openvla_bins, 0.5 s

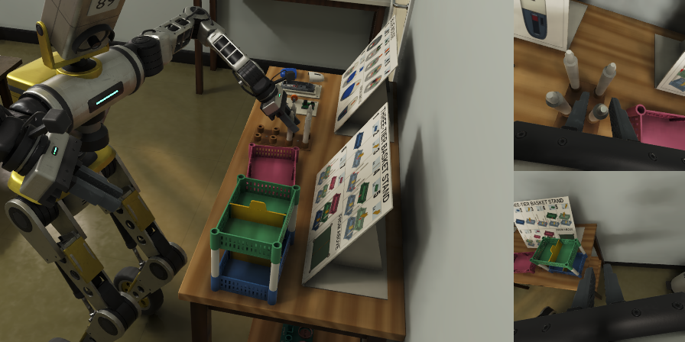R -216 40 782, 73 49 47, 10 61 -79, 15. L 115 -140 1590, 63 67 40, -13 60 -79, 32. Base. Camera 920, 4 -80 -60

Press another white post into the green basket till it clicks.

128 128 128 128 128 128 34 128 129 128 128 128 128 0 128 128 128
